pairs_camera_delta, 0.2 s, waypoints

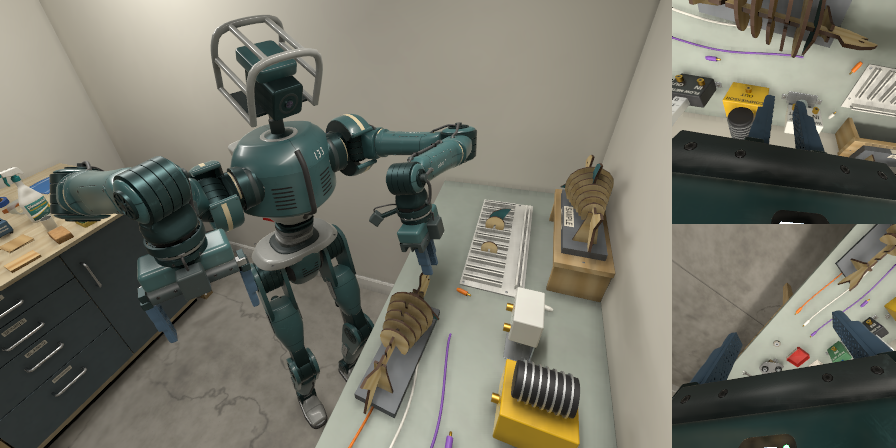R -179 131 508, 12 81 58, 89 -35 31, 110. L 203 88 757, 33 84 43, 51 -54 67, 24. Base. Camera 811, -12 -81 -58

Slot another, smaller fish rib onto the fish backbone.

R: position x=+1 y=+0 z=+0 rotation rx=-0.1 ry=-0.7 rz=-0.3 | L: position x=+95 y=-58 z=+54 rotation rx=+0.2 ry=+0.0 rz=-0.2 | base forward=+0 left=+0 turn_left=+0.0
